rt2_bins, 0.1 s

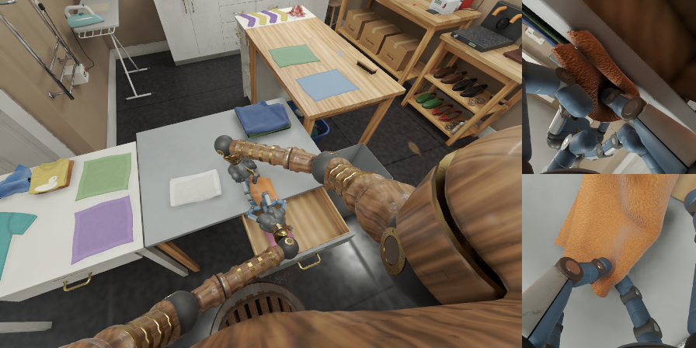R 650 -177 851, -15 -33 -93, 28 89 -36, 6, tips 0 -9 179, 115 0 177, 2 16 178, -115 0 177. L 540 -193 836, 94 2 -35, -35 5 -94, 15, tips 0 0 179, 34 0 132, 0 -34 132, -34 0 132. Base. Head -20 56. Camera 103 -26 1766, 52 -19 -83, -34 -94 0

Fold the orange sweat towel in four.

0 127 126 128 128 128 124 255 128 128 128 128 128 128 128 128 128 128 128 128 128 128 128 128 128 128 237 128 128 128 128 128 128 128 128 128 128 128 128 128 128 128 128 128
